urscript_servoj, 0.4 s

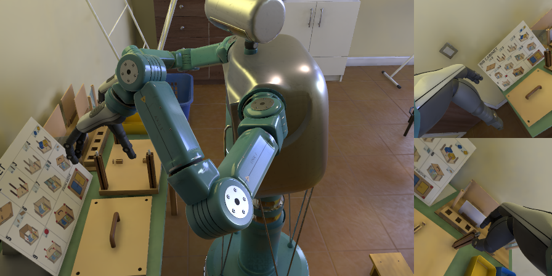R joints 65 44 -48 108 42 -86 48, 574 -231 925, 1 2 -100, 100 -1 1, 19, tips 15 23 124, 15 70 126, 6 44 74. L joints 86 68 -31 119 80 -107 41, 449 347 1139, 0 0 -100, -100 0 0, 96, tips 15 12 123, 21 -106 124, 4 -106 125. Torso joints 250. Base. Camera 246 951 1597, -2 -82 -57, -100 3 -1
servoj([1.1269, 0.7747, -0.8424, 1.8917, 0.7338, -1.4939, 0.8324]) # right
rq_move(205) # right
set_thumb([0.015, 0.023, 0.124]) # right
set_index([0.015, 0.070, 0.126]) # right
set_middle([0.006, 0.044, 0.074]) # right
servoj([1.5038, 1.1876, -0.5455, 2.0802, 1.3897, -1.8590, 0.7072]) # left
rq_move(0) # left
set_thumb([0.015, 0.012, 0.123]) # left
set_index([0.021, -0.106, 0.124]) # left
set_middle([0.004, -0.106, 0.125]) # left
set_torso([0.250])
set_base([0.000, 0.000, 0.0000])

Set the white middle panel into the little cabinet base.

servoj([1.1565, 0.7702, -0.8292, 1.8952, 0.7570, -1.5284, 0.8253]) # right
rq_move(206) # right
set_base([0.000, 0.000, -0.0001])
